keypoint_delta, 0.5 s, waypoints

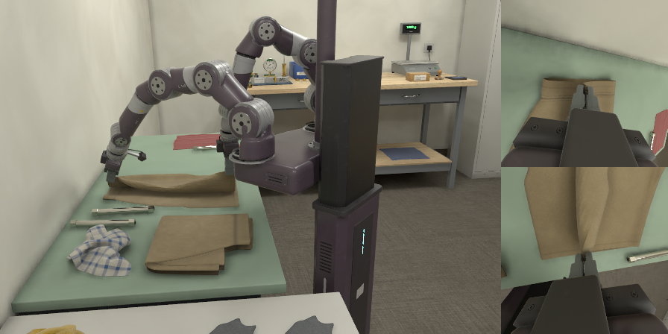R -88 515 1476, -7 99 13, -17 -14 98, 7. L -521 545 1515, -38 83 42, 3 -44 90, 7. Base. Camera 759, -1 32 95, 100 2 0

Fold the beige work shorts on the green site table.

R504534469500501494499500503 L501519480501495510501501503 B500500500
